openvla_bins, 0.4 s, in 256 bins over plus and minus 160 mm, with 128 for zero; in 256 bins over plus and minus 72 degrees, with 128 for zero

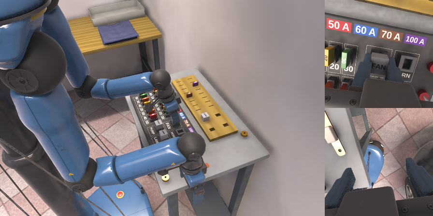R 95 265 788, 7 72 69, 34 63 -70, 94. L 54 39 1021, 27 65 71, 34 63 -70, 28. Base. Camera 806, -7 -72 -69

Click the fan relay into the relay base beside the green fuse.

128 128 128 128 128 128 255 129 134 134 128 128 128 1 128 128 128
